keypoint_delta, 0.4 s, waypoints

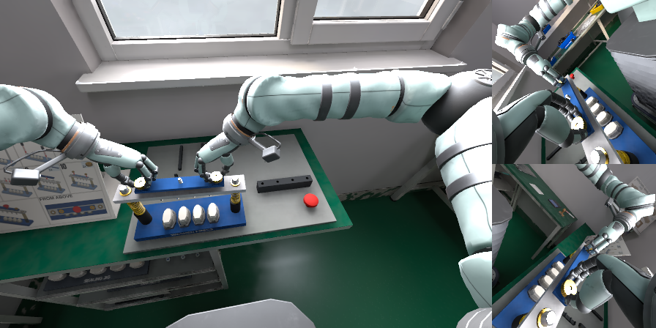R -58 348 263, 0 100 -1, -99 -1 -14, 17, tips 5 25 103, 20 53 105, 5 56 105. L -221 347 242, 0 100 0, -98 0 -20, 18, tips 12 -24 104, 20 -53 105, 5 -55 105. Base. Head -9 41. Camera 550, 2 76 65, 100 -2 0

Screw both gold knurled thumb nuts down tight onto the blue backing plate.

R500499501484501498516501503t518528488i498485494m499482492 L500499500515501503485501497t502484495i499506498m500509497 B500500500
